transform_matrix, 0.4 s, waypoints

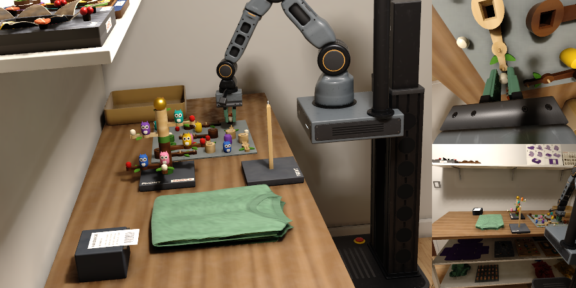R 433 -77 872, 0 1 -100, 100 -8 0, 16. Base. Camera 525 2159 1594, -1 -94 -34, -100 4 -8
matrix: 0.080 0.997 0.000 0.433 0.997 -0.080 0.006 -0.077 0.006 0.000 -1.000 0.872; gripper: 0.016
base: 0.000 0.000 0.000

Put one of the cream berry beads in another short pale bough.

matrix: 0.077 0.997 0.001 0.433 0.997 -0.077 0.006 -0.076 0.006 0.001 -1.000 0.865; gripper: 0.009
